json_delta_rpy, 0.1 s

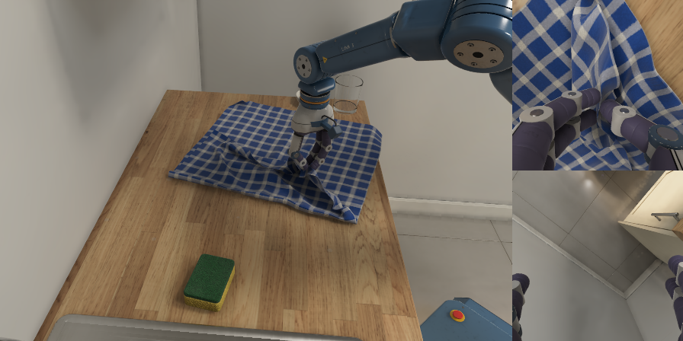R 693 -256 227, -2 7 -100, 5 100 7, 126, tips 0 -75 146, 12 74 147, -12 74 147. L 510 433 76, 0 -2 -100, 20 98 -2, 0, tips 0 11 147, 12 -5 147, -12 -7 148. Camera -14 1048 646, 60 -53 -60, -65 -76 2

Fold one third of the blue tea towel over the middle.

{"left": {"position": {"x": -2.4, "y": -11.3, "z": 2.2}, "rotation": {"roll": 2.1, "pitch": 0.2, "yaw": 0.0}}}
